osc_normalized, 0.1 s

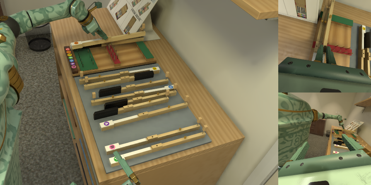R 395 -61 241, -41 91 -7, 83 41 38, 110. L 434 743 105, 62 17 -77, 26 -96 0, 11. Base. Camera 399 -382 814, 15 71 -69, 99 -12 10

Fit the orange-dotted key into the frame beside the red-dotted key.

[0.000, 0.000, 0.000, 0.000, 0.000, 0.000, -1.00, 0.001, 0.001, -0.012, -0.001, 0.002, -0.007, 1.00, 0.000, 0.000, 0.000]
